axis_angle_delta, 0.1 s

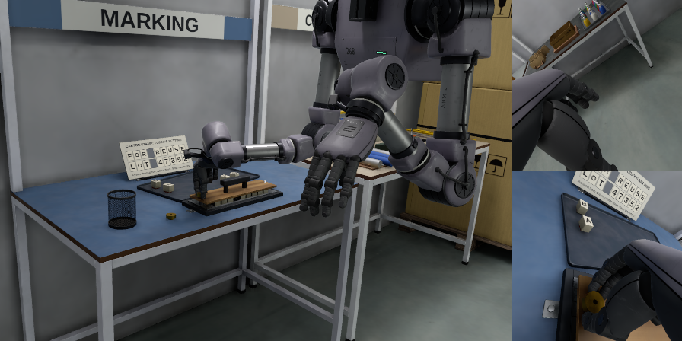R 373 -362 53, 0 0 -100, -8 -100 0, 24, tips 14 27 124, 22 68 126, 5 66 125, -12 43 56, -28 40 51. L 380 331 260, 0 0 -100, -91 -42 -1, 96, tips 15 12 123, 26 -105 124, 5 -106 125, -16 -106 122, -40 -102 103. Base. Camera 812 952 501, -41 -87 -26, -91 41 5

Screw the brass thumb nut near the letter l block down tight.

right position: 0.0 0.1 0.0; rotation: 0.00 0.00 1.00 27.0; gripper: 3.4; thumb: 0.0 -0.5 0.0; index: 0.0 0.5 -0.1; middle: 0.0 0.6 0.0; ring: 0.0 -0.1 0.4; little: 0.0 -0.1 0.3
left position: 0.0 0.0 0.0; thumb: 0.0 0.0 0.0; middle: 0.0 0.0 0.0
base: 0.0 0.0 0.0
